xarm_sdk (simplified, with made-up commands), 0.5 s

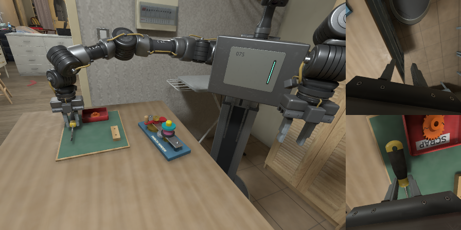R 550 -651 47, -3 -3 -100, -73 68 0, 26. L 472 140 206, 0 0 -100, -24 97 0, 42. Base. Camera 970 -24 462, -82 -32 -47, -40 91 8
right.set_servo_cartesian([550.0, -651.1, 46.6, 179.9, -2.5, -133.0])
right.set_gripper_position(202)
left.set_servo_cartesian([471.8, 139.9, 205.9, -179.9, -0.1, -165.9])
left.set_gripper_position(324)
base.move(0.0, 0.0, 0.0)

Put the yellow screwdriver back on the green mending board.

right.set_servo_cartesian([550.0, -651.9, 27.0, 180.0, -2.6, -133.1])
right.set_gripper_position(0)
left.set_servo_cartesian([471.7, 140.2, 205.8, -179.8, -0.1, -165.9])
